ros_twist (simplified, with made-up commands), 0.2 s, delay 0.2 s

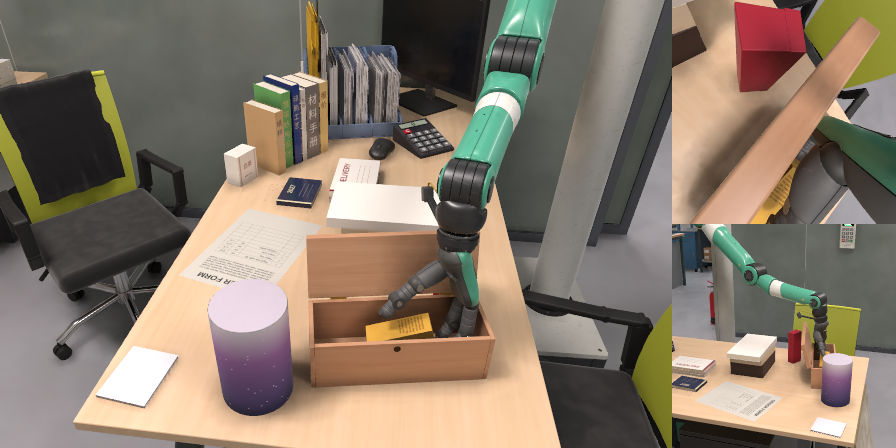R 357 687 805, 61 32 -72, -75 -6 -66, 104, tips 21 -4 153, 30 120 155, 6 120 155. Camera 430 1356 1452, 8 -83 -55, -100 -10 0

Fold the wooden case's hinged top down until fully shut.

twist: {linear: {x: -0.001, y: -0.003, z: 0.160}, angular: {x: 0.00, y: 0.00, z: 0.00}}
gripper: {position: 0.093}
thumb: {thumb_x: 0.000, thumb_y: 0.040, thumb_z: 0.000}
index: {index_x: 0.000, index_y: -0.039, index_z: 0.000}
middle: {middle_x: 0.000, middle_y: -0.036, middle_z: 0.000}
